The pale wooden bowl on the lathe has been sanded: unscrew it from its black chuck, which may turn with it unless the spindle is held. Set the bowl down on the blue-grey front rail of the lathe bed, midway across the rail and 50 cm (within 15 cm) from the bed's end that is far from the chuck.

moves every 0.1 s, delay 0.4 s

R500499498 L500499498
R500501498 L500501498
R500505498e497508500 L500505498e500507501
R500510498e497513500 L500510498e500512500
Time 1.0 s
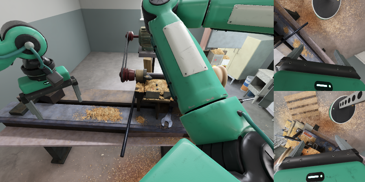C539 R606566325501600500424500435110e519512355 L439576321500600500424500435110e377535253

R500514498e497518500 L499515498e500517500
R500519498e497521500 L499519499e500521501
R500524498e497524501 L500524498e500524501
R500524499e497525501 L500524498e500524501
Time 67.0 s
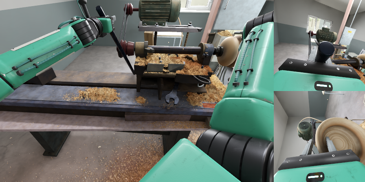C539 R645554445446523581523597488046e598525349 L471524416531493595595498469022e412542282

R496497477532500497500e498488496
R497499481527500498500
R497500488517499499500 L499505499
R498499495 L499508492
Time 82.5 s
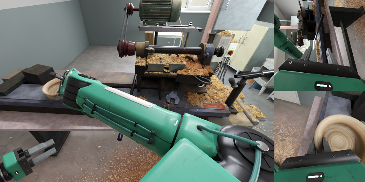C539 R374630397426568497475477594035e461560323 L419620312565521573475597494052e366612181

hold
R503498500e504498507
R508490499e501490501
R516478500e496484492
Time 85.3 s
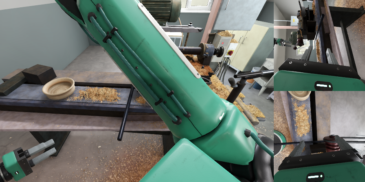C539 R469552429480593531494467594110e482498317 L419620312565521573475597494052e366612181

R518511516502505496500
R507503504
hold
hold
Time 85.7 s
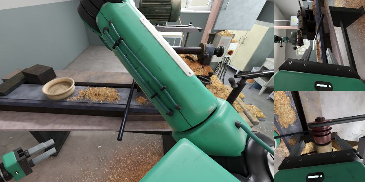C539 R488559446500593536506464593110e485507331 L419620312565521573475597494052e366612180

hold
hold
R500501500
hold
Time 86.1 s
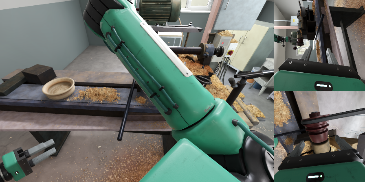C539 R491561449503593537508462592110e486510334 L419620312565521573475597494052e366612181

hold
hold
R502515503
R502530508
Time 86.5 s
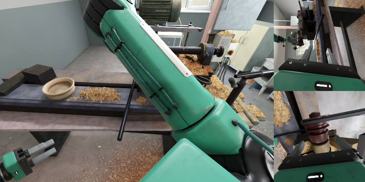C539 R491561449503593537508462592110e486510334 L419620312565521573475597494052e366612181

R502533511
R502527510
R502518507500500500500
R502511503
R501504501
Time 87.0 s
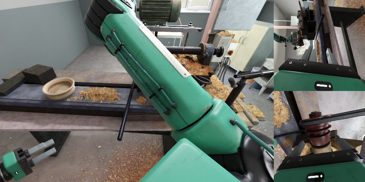C539 R491568451503593537508462592110e486514337 L419620312565521573475597494052e366612181

hold
R501499499
R501499499500500500460
R501499499500500500460
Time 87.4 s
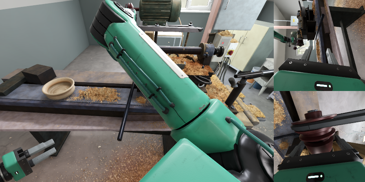C539 R491577454503593537508463593110e486519340 L419620312565521573475597494052e366612180

R501499499500500500460
R501499499500500500490
R501499499501500500490
R501499499504500500490
